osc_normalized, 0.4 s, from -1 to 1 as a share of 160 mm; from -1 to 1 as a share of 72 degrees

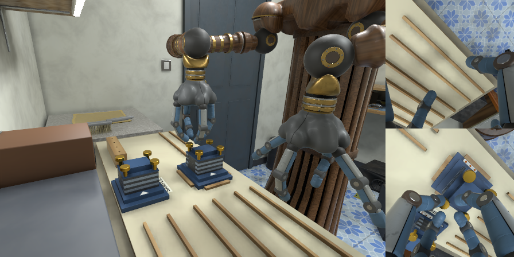R 651 90 151, 0 -1 -100, 4 100 -1, 31, tips 0 -25 178, 26 0 179, 0 25 179, -25 0 178. L 531 409 116, 0 0 -100, -100 -6 0, 88, tips 0 54 179, 146 0 158, 0 -54 179, -146 0 157. Camera 951 688 391, -42 -85 -31, -90 44 2

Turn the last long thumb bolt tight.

[0.057, -0.045, -0.035, 0.020, 0.015, 0.539, 0.68, 0.000, 0.000, 0.000, 0.000, 0.000, 0.000, 0.000, 0.000, 0.000, 0.000, 0.000, 0.000, 0.000, 0.000, 0.000, 0.000, 0.000, 0.000, 0.10, 0.000, 0.000, 0.000, 0.000, 0.000, 0.000, 0.000, 0.000, 0.000, 0.000, 0.000, 0.000]
